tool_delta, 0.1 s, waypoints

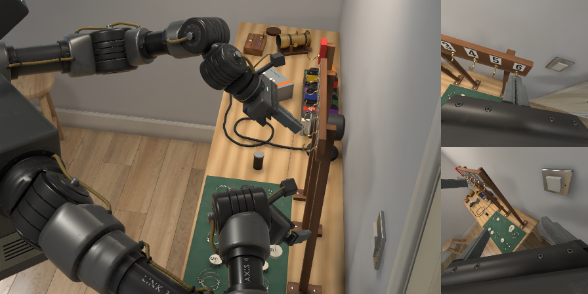R 173 923 1077, 49 54 68, 69 24 -68, 110. L 209 867 1303, 78 63 -2, -4 1 -100, 2. Camera 2112, 3 58 81, 100 -6 0

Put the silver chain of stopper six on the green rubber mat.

R500499500 L461444499500500500498
